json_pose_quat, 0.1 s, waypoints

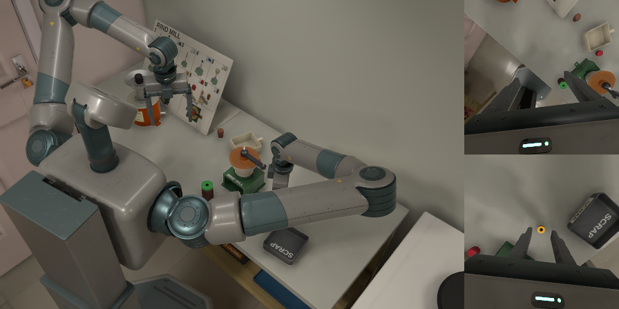R 461 -299 50, -1 0 -100, -94 -34 0, 47. L 424 96 269, 0 1 -100, 63 -77 0, 111. Base. Camera -386 -627 1217, 59 36 -72, 51 -86 0
{"right": {"position": [0.461, -0.299, 0.050], "rotation": [0.001, 0.820, -0.573, -0.002], "gripper": 0.047}, "left": {"position": [0.424, 0.096, 0.269], "rotation": [0.003, -0.942, -0.336, -0.002], "gripper": 0.111}, "base": [0.000, 0.000, 0.000]}

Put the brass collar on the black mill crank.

{"right": {"position": [0.461, -0.300, 0.049], "rotation": [0.001, 0.818, -0.575, -0.001]}, "left": {"position": [0.423, 0.097, 0.270], "rotation": [0.000, -0.942, -0.336, 0.001]}, "base": [0.000, -0.001, 0.000]}
